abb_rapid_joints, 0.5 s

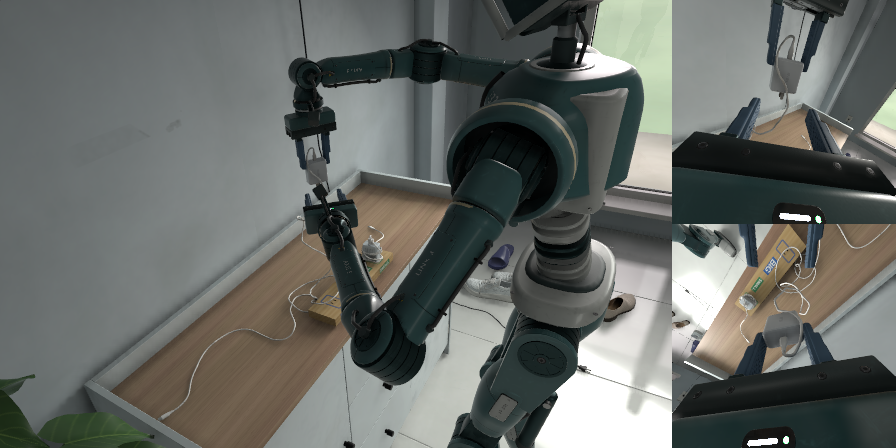R joints 98 -1 -92 55 -83 93 -90, 545 27 363, 0 -1 -100, 56 83 -1, 50. L joints 19 50 -45 116 -33 1 -99, 482 91 307, 67 -75 1, -75 -66 1, 64. Torso joints 485. Base. Camera -104 895 809, 49 -71 -50, -84 -53 -8
T_ROB_R: MoveAbsJ [97.8,-0.6,-91.6,54.6,-83.1,93.4,-90.4], vmax, fine, tool0;
T_ROB_R: g_MoveTo 50.1;
T_ROB_L: MoveAbsJ [18.8,50.3,-44.8,115.9,-32.7,0.5,-98.9], vmax, fine, tool0;
T_ROB_L: g_MoveTo 63.8;
Set_torso [484.8];
Set_base [0.0,0.0,0.0];

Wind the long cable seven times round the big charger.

T_ROB_R: MoveAbsJ [97.0,-0.9,-89.8,54.0,-84.6,94.6,-154.5], vmax, fine, tool0;
T_ROB_R: g_MoveTo 40.4;
